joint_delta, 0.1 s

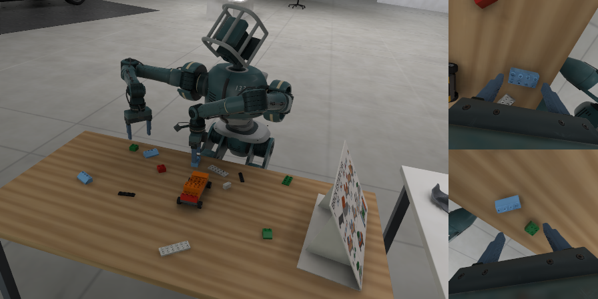R joints 107 82 -106 130 93 -90 -13, 327 -324 90, 0 0 -100, 87 -49 0, 79. L joints 110 -1 -111 114 -79 63 36, 278 -56 43, 0 0 -100, -96 -29 0, 79. Torso joints 231. Base. Camera 1407 548 828, -80 -33 -50, -42 90 7

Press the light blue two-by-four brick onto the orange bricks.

L481491477495473483510500
